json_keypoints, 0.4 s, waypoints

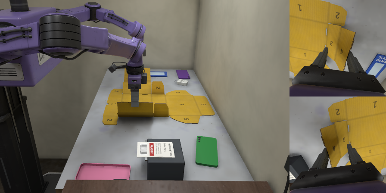R 487 -83 118, 0 7 -100, -2 100 7, 59. L 481 283 117, 1 -7 -100, -2 100 -7, 60. Base. Camera 532 -953 548, -1 90 -43, 100 1 1
{"right": {"points": [487.0, -91.9, 237.4, 487.8, -122.6, 114.9, 486.5, -44.0, 120.5]}, "left": {"points": [480.0, 290.9, 237.0, 480.3, 322.9, 114.6, 481.6, 243.1, 119.9]}, "base": [0.0, 0.0, 0.000]}

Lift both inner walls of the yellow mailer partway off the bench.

{"right": {"points": [430.9, -145.8, 202.1, 431.6, -176.5, 79.6, 430.3, -97.9, 85.2]}, "left": {"points": [421.7, 340.7, 202.1, 422.1, 372.6, 79.7, 423.3, 293.4, 84.9]}}
